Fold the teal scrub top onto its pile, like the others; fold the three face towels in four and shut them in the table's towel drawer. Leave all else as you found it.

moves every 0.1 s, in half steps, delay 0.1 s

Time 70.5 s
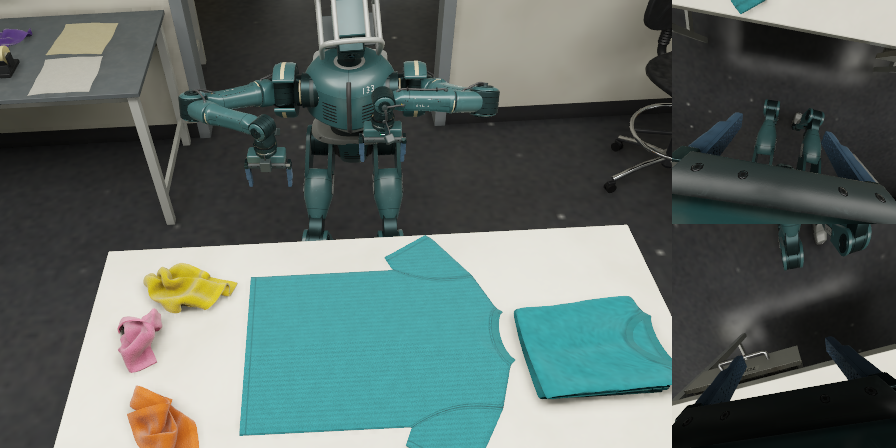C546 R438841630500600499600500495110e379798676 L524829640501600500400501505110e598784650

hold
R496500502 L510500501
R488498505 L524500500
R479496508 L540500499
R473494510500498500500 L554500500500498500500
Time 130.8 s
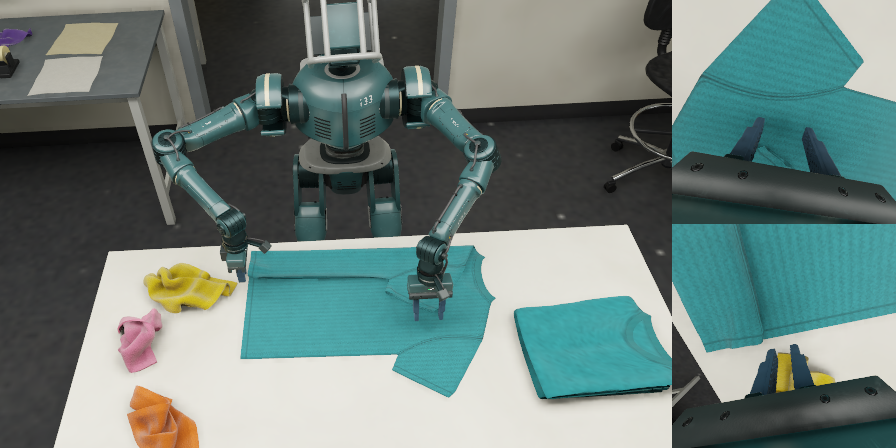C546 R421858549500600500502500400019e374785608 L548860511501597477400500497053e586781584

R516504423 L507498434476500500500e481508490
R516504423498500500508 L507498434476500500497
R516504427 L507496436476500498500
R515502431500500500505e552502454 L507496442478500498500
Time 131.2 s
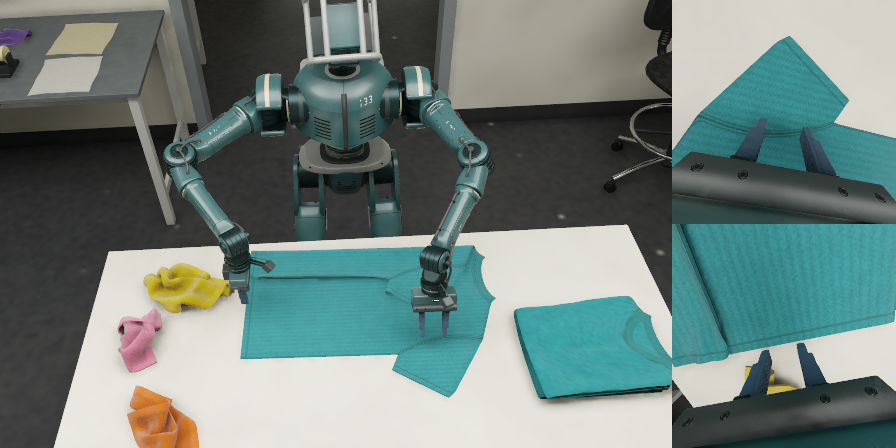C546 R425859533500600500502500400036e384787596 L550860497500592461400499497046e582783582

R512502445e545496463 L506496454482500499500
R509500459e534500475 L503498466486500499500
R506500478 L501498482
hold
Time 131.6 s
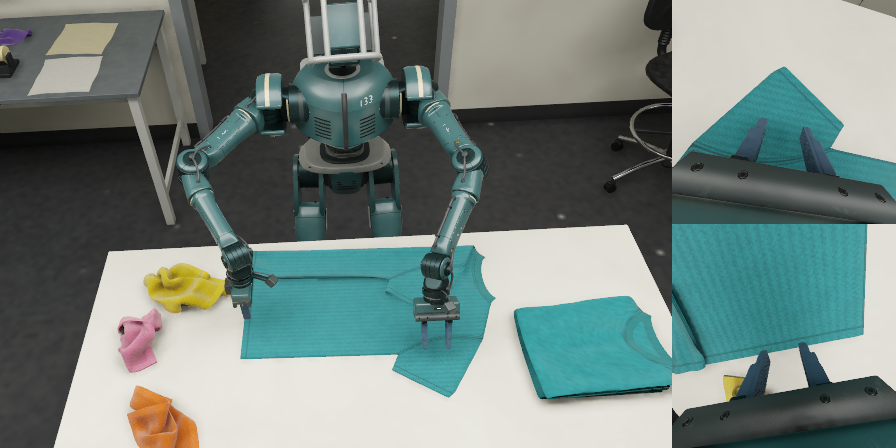C546 R428859523500600500502500400041e393787588 L550859488501587450400500498046e578786581

hold
hold
B504500500
B517500500
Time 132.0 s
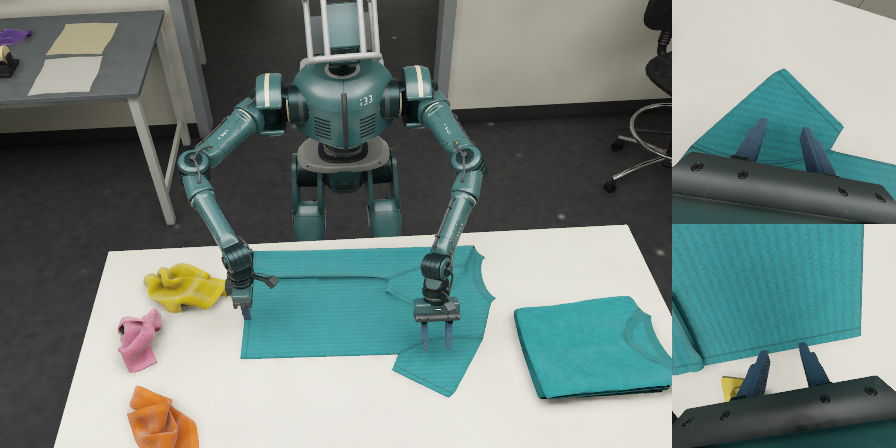C546 R428859522500600500502500400041e394787588 L551859488501587450400500498046e577786581

L500502498 B533500500
B543500500
B543500500
B532500500
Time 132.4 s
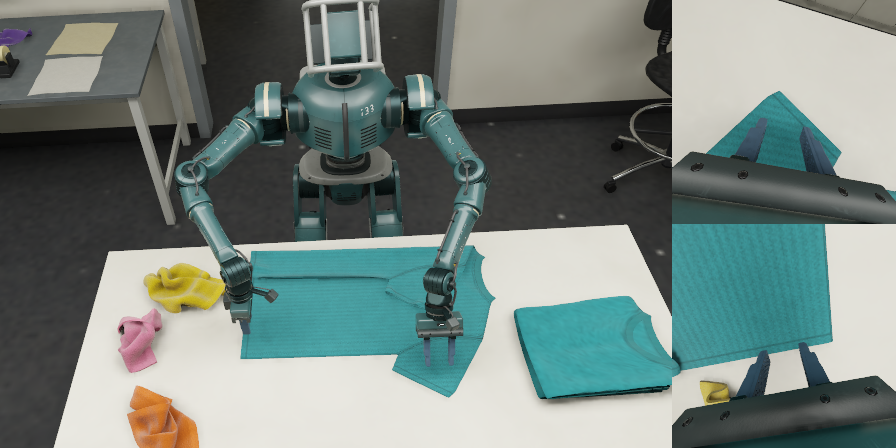C546 R428859508500600500502500400041e394787577 L551859474501587450400500498046e578786569

R500498504 B515500500
hold
hold
hold
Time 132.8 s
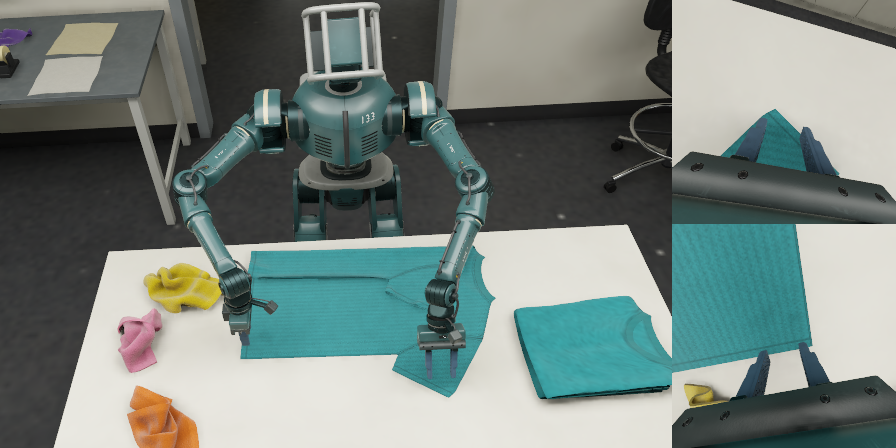C546 R428859503500600500502500400041e394787568 L551859468501587450400500498046e578786560

hold
hold
hold
R500506496 L500506498
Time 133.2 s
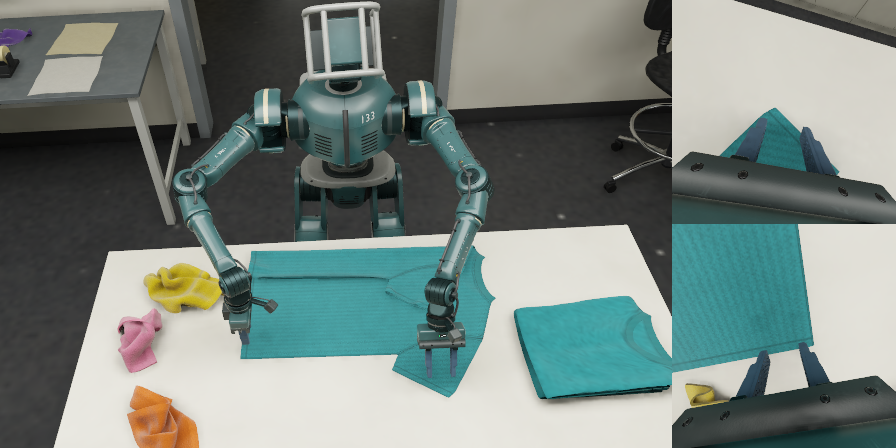C546 R428859503500600500502500400041e394787568 L551859468501587450400500498046e578786561

R501514492 L502516496
R503522490 L502522496
R503526488 L504524494
R503528488 L504526494
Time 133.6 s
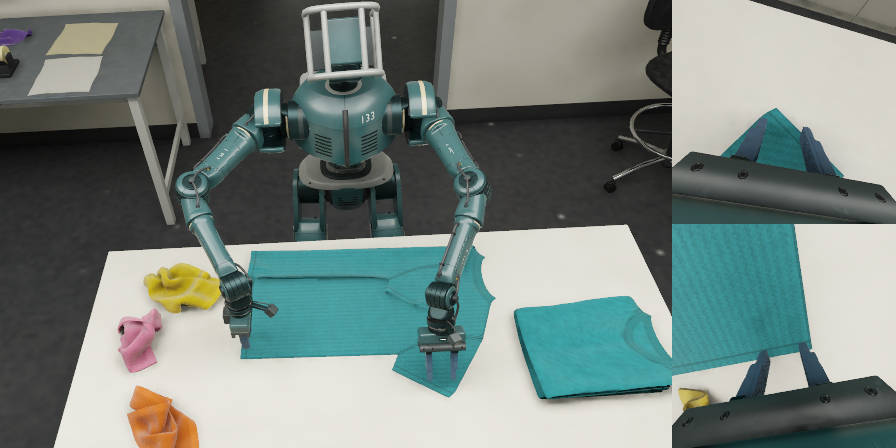C546 R428862501500600500502500400041e396789567 L551862468501587450400500498046e577788561

R501526488 L504528494
R501522488 L502522496
R501518490 L502518496
R502510494
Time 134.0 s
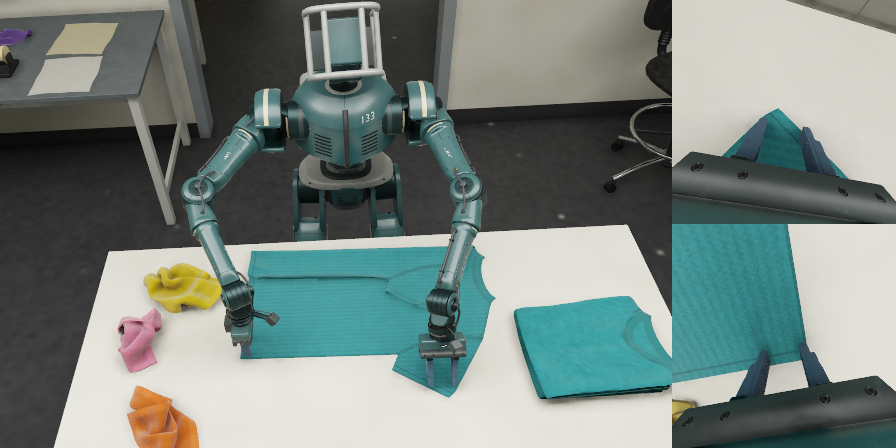C546 R429867499500600500502500400041e399792565 L552867467501587450400500498046e574793560

L500504500
hold
L500500500
hold
R500502500 L500504500
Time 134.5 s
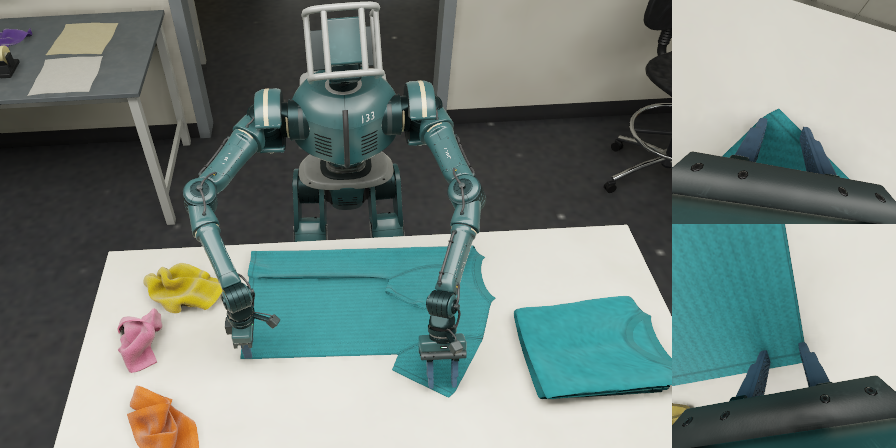C546 R429868498500600500502500400041e400793565 L552868466501587450400500498046e573794560

R500506500 L500506500
R500508502 L500506500
R500506502 L500506500500500500497
R498508500 L500508500
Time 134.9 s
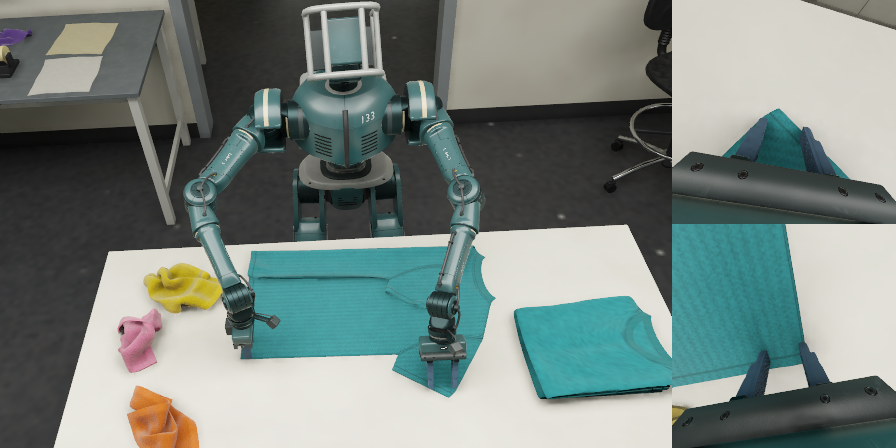C546 R429869498500600500502500400041e401793565 L552869466501587450400500498046e573794560

hold
L500508500
R500508500
L500510500
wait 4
R500508500500498500490 L500510502502500500492
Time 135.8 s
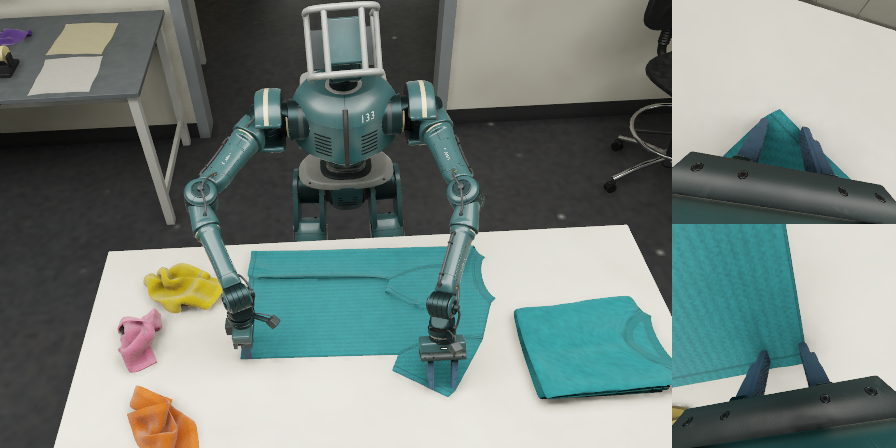C546 R429869498500600500502500400041e401793565 L552869466501586449400500498044e573795560

R500508502500498500490
R498508504500500500490 L500508500502500500490
R498508504
R498508506500500500495 L500510502502500500490
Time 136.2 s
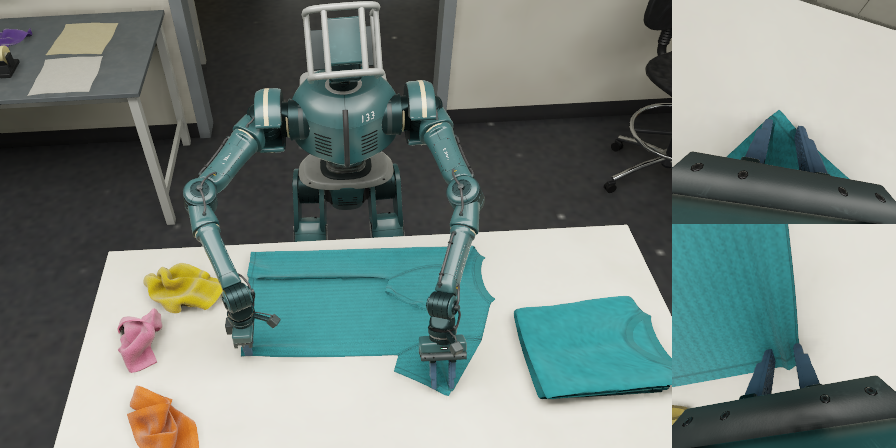C546 R429869499500600500502500400026e400793565 L552869466501586450400500498032e573795560

R497508508 L500510502500500500490
R498508506500500500494 L500510502500500500494
R500508506
R500508504500500502494 L500510500502500500493
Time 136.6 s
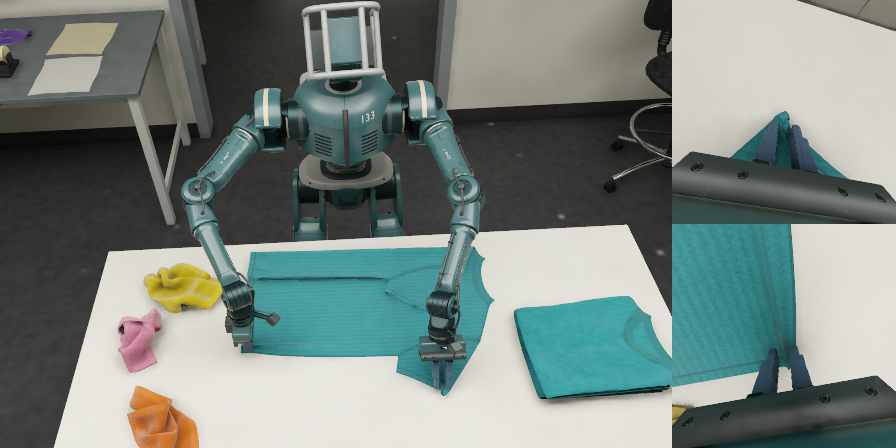C546 R429869500500600500502500400016e399793566 L552869466501586449400500498017e573795561

R500508506
R500508506502500500496 L502510502502500498496
R500508506
R498508506
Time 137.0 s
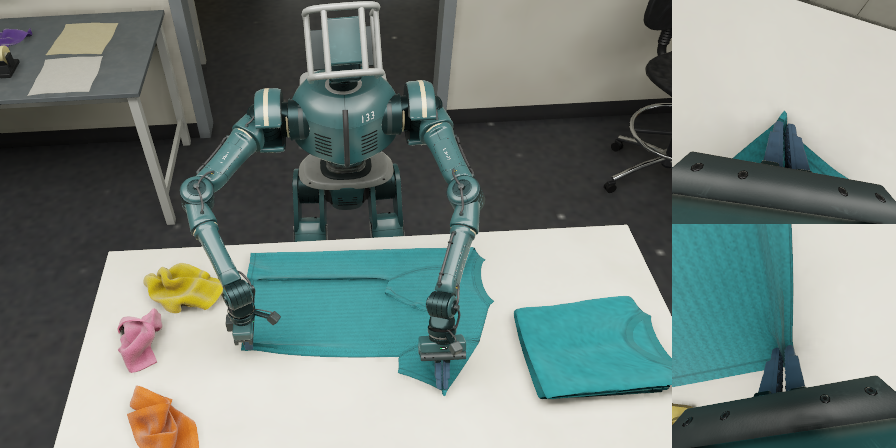C546 R429869501500600500503500400005e398793566 L552869466501586449400500498005e573795560

R497508508 L502510500502500500500
R497508508
hold
R500510502
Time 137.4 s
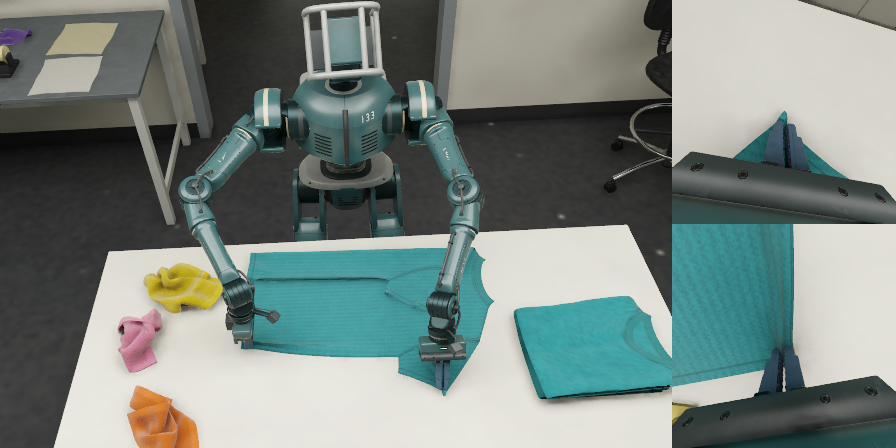C546 R429869502500600500503500400005e397793567 L552869466501586449400500498005e573795560

hold
hold
R500508502
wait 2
R500506502 L502504506
R500504504 L501498510
R500500504 L501490514
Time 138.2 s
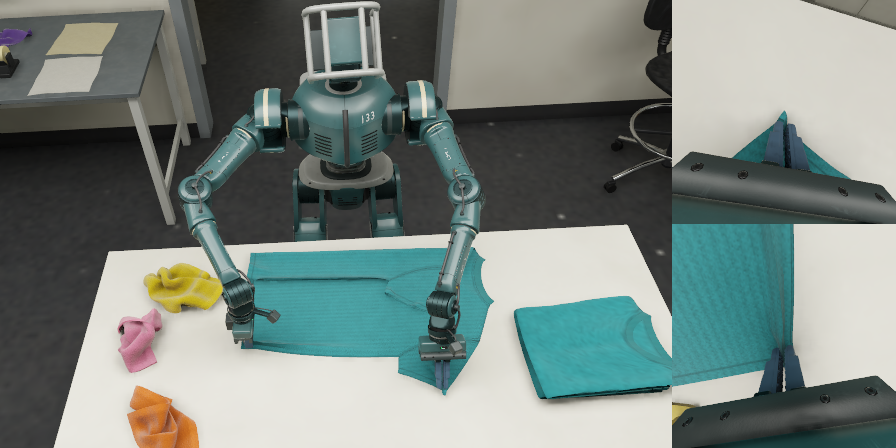C546 R429869502500600500503500400005e397793567 L552869467501586450400500498005e573795561

R500498506 L501482518
R500494506 L498474522
R498488506 L500472524
R500486506 L498468526
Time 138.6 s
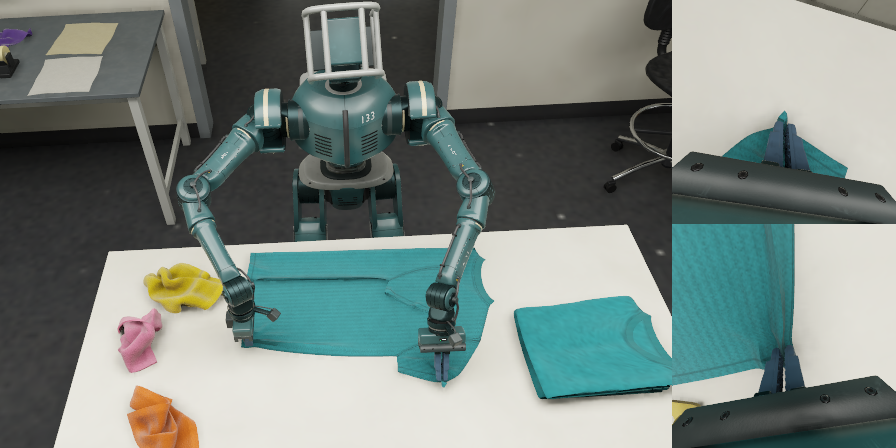C546 R429868504500600500503500400005e396792568 L552865471501587450400500498005e579790562

R500486506 L500464528
R501486508498500500500 L500462532
R499486510496502500500 L499464536
R499488510496502500500 L499466536e527460514
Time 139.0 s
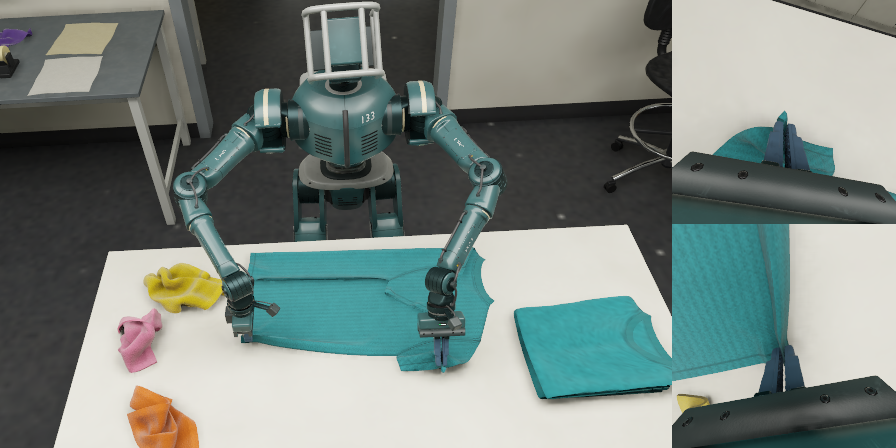C546 R429865505500600499502499400005e394790569 L552858477501587450400500498005e586783564

R499488510496500500500 L499466536e525462514
R499488510496500500500 L499466536
R501488510494500500500 L499466536
R501490510 L497466536
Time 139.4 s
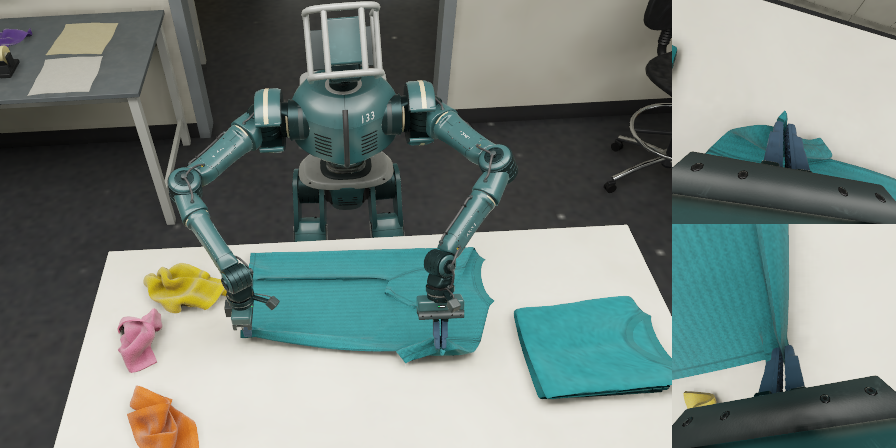C546 R428862507500600496502496400005e390789571 L552850485501587450400500498005e592776568

R499490510496500500500 L497466536502500498500
R499488510494500502500 L499466536
R499488510494500502500 L499466538
R501490510494500500500 L499472542
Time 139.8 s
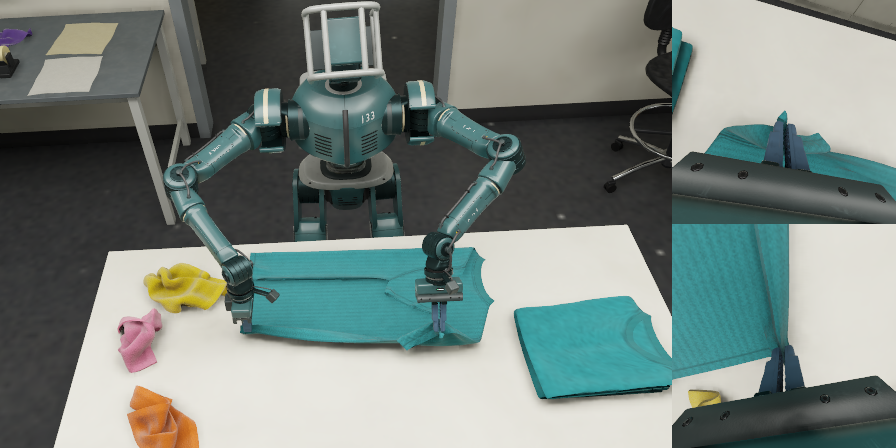C546 R428860509500600492502492400005e387787574 L552843493502587451400501498005e597771572

R501492512494500500500 L499478544
R499494514494500500500 L499482544e520480522
R499494514494500500500 L500482546
R499494514492500499500 L500482546
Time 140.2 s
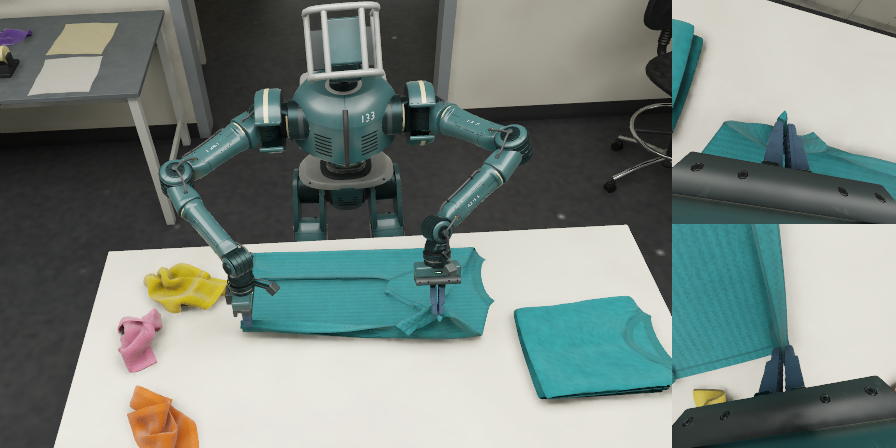C546 R428858512500599488502488401005e384786577 L551838502502587450400501498005e602767576

R501494514492500499500 L499484544
R499494512494500500500 L499486540
R499496510496500500500 L499486536
R499496508496500500500 L499488532
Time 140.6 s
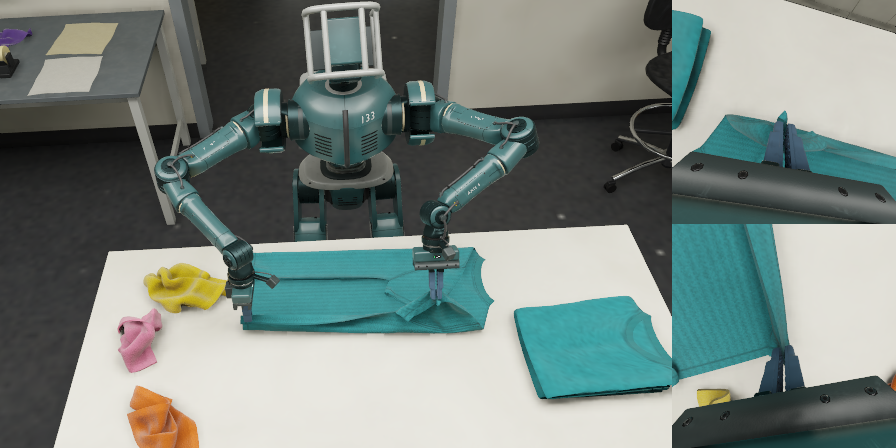C546 R428857515500599483502483402005e381786580 L551835511502587450400501497005e607765581

R501496508496500500500 L500490528
R500496506496500500500 L500492522
R500498504496500500500 L499494516
L499496510
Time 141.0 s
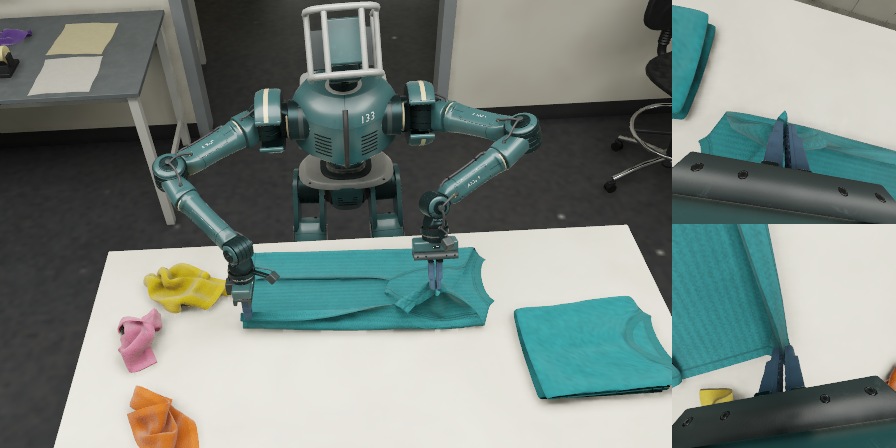C546 R428856516500598480502480402005e379785582 L551833517502587450400501498005e610764584

hold
hold
hold
R500500502
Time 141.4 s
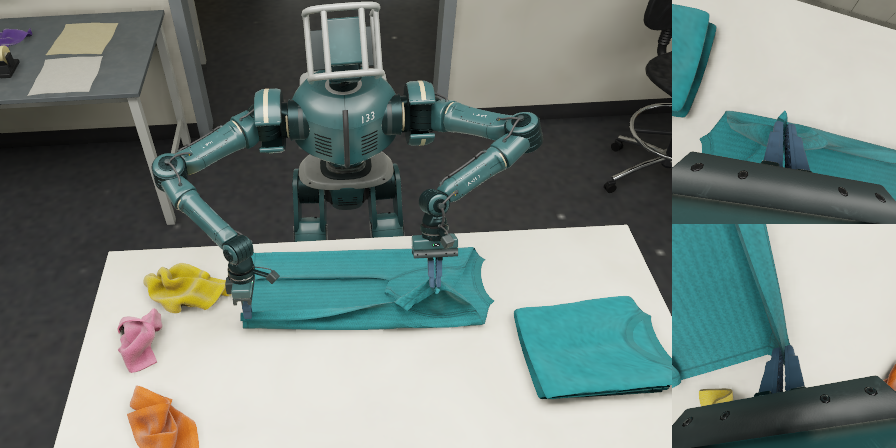C546 R428856516500598479502479402005e379785583 L551832518502587451400501498005e610764585

hold
R500500500
R500500496 L500500498 B499500500
R500500494 L501500492 B497500500
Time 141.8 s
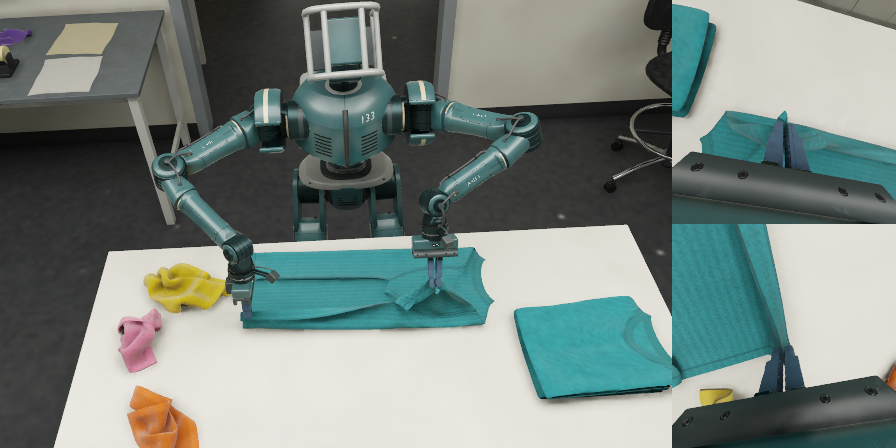C546 R428856516500598479502479402005e379785583 L551832518502587451400501498005e610764585

R501500490 L499500488 B494500500
R499500484 L499500484 B492500500
R500500480 L500500480e491496491 B490500500
R500500476 L502498476e491496491 B488500500
